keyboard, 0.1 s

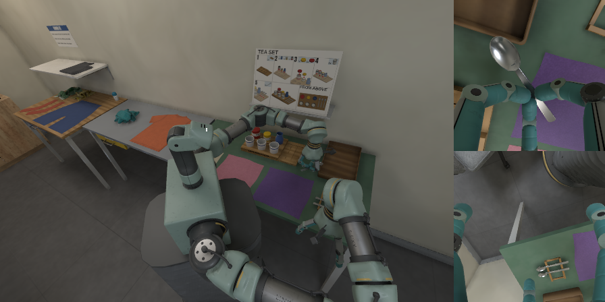R 238 695 311, 0 100 0, -18 0 98, 142, tips 0 -82 147, 71 41 147, -71 41 147. L 331 815 735, 0 100 0, 29 0 -96, 5, tips 0 16 132, 7 -3 132, -7 -4 132. Base. Camera 892, -8 66 75, 99 13 0

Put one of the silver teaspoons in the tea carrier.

L> a3 w8 q2 x5
